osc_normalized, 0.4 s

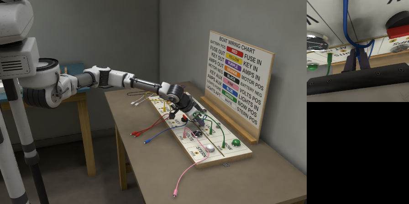R 906 72 48, 63 -1 -78, 0 100 -1, 11. Base. Camera 351 -925 700, 27 86 -43, 95 -30 -1

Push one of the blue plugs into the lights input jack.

[-0.007, 0.002, 0.011, 0.000, 0.000, 0.000, 0.59, 0.000, 0.000, 0.000]
